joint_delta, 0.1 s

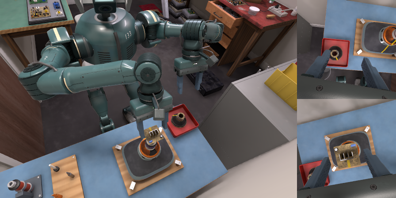R joints 112 16 -86 74 -90 96 62, 557 -57 305, 34 -3 -94, -7 -100 0, 69. L joints 106 40 -72 105 -90 101 54, 474 151 307, 38 -7 -92, -18 -98 0, 66. Torso joints 264. Base. Camera 719 -207 763, -48 34 -81, 49 87 8

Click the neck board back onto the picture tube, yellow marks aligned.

R529539524549525529495517 L500500500500500500501500
